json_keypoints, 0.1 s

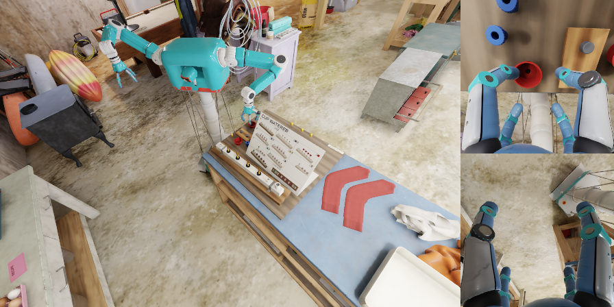R 309 -374 1237, 1 1 -100, 1 100 1, 126, tips 0 -73 123, 72 0 123, 0 72 123, -72 0 123. L 208 438 917, 1 0 -100, 96 28 1, 68, tips 0 41 123, 40 0 123, 0 -41 123, -40 0 123. Base. Camera 1193 756 1849, -55 -30 -78, -32 94 -14
{"right": {"points": [307.9, -375.6, 1356.5, 308.3, -447.1, 1235.6, 310.3, -301.1, 1237.4], "thumb": [0.0, -72.6, 123.2], "index": [72.4, 0.0, 123.3], "middle": [0.0, 72.4, 123.3], "ring": [-72.5, 0.0, 123.2]}, "left": {"points": [207.1, 438.0, 1036.8, 250.7, 449.8, 917.1, 165.9, 425.4, 916.4], "thumb": [0.0, 40.8, 123.1], "index": [40.4, 0.0, 122.8], "middle": [0.0, -40.8, 122.8], "ring": [-40.2, 0.0, 122.8]}, "base": [0.0, 0.0, 0.000]}

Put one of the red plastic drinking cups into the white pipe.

{"right": {"points": [308.3, -375.7, 1356.3, 308.7, -447.2, 1235.4, 310.8, -301.2, 1237.3], "thumb": [0.0, -72.5, 123.2], "index": [72.3, 0.0, 123.3], "middle": [0.0, 72.3, 123.3], "ring": [-72.3, 0.0, 123.3]}, "left": {"points": [191.8, 443.2, 1023.8, 233.9, 457.6, 903.9, 150.7, 427.7, 903.8], "thumb": [0.0, 41.0, 123.0], "index": [40.5, 0.0, 122.6], "middle": [0.0, -40.9, 122.8], "ring": [-40.4, 0.0, 122.6]}}
